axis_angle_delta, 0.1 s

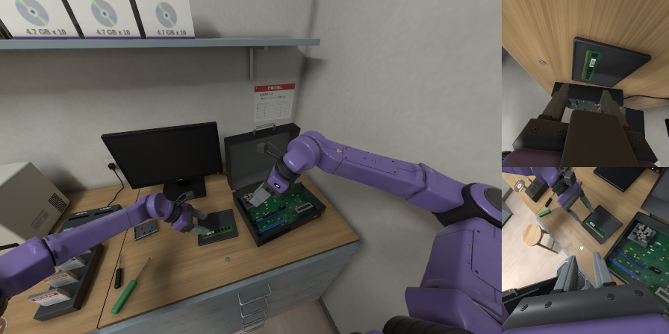R 460 -144 299, 19 52 -83, 81 -56 -16, 30. L 562 42 94, 1 -65 -76, 100 2 0, 62. Camera 134 -25 686, 76 -23 -61, -29 -96 0

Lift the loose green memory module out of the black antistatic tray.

right position: -0.5 1.1 -1.0; rotation: 0.61 -0.29 0.74 1.9
left position: 0.1 -0.3 -1.9; rotation: 0.66 -0.72 0.23 0.3
